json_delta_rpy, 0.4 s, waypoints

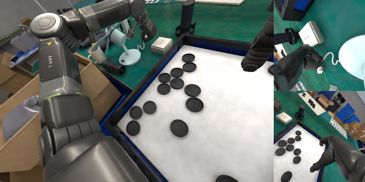R 435 39 278, 0 0 -100, 100 0 0, 96, tips 15 -12 123, 21 106 124, 4 106 125, -13 107 122, -28 104 102. L 651 473 50, 20 69 -70, -44 70 56, 0, tips 16 -38 126, 24 -49 125, 5 -49 126, -10 -43 56, -22 -42 51. Camera 255 61 373, 22 53 -82, 64 -71 -29

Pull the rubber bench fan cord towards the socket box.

{"right": {"position": {"x": -0.1, "y": 0.0, "z": 0.2}}, "left": {"position": {"x": -1.6, "y": 0.5, "z": 0.0}, "rotation": {"roll": 0.3, "pitch": 0.3, "yaw": -0.1}, "thumb": {"thumb_x": 0.6, "thumb_y": -22.3, "thumb_z": -7.9}, "index": {"index_x": -2.1, "index_y": 6.4, "index_z": -2.8}, "middle": {"middle_x": 0.4, "middle_y": 8.1, "middle_z": -4.6}, "ring": {"ring_x": -0.4, "ring_y": 0.4, "ring_z": 0.0}, "little": {"little_x": 0.4, "little_y": 0.0, "little_z": 0.0}}}
